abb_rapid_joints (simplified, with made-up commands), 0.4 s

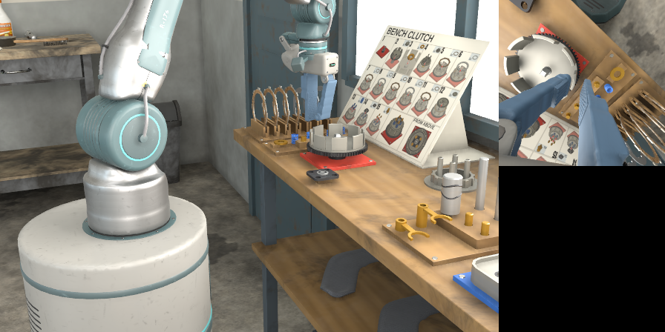R joints -13 20 104 0 55 3, 529 119 87, 0 0 -100, -18 98 0, 20. Torso joints 84. Base. Camera -291 -1059 437, 46 83 -31, 87 -49 -3
MoveAbsJ [-13.4,20.5,104.4,0.2,54.7,3.0], v10, fine, tool0;
g_MoveTo 20.0;
Set_torso [84.3];
Set_base [0.0,0.0,0.0];

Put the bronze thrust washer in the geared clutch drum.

MoveAbsJ [-20.2,19.3,109.4,6.7,47.2,28.1], v300, fine, tool0;
